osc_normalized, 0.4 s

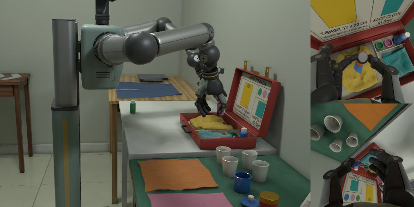R 453 -387 975, 20 21 -96, -70 71 1, 34, tips 0 -27 145, 23 25 147, 0 25 146, -23 25 147. L 627 -41 940, 53 -26 -81, -43 -90 0, 18, tips 0 20 144, 23 -77 145, 0 -15 146, -23 -78 145. Base. Camera -29 -1598 1312, 20 95 -24, 98 -20 3

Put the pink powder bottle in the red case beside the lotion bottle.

[0.000, 0.000, 0.000, 0.000, 0.000, 0.000, 0.45, 0.000, 0.000, 0.000, 0.000, 0.000, 0.000, 0.000, 0.000, 0.000, 0.000, 0.000, 0.000, 0.041, -0.489, -0.036, -0.004, -0.001, -0.144, 0.96, 0.000, 0.000, 0.000, 0.000, 0.000, 0.000, 0.000, 0.000, 0.000, 0.000, 0.000, 0.000, 0.000, 0.000, 0.000]
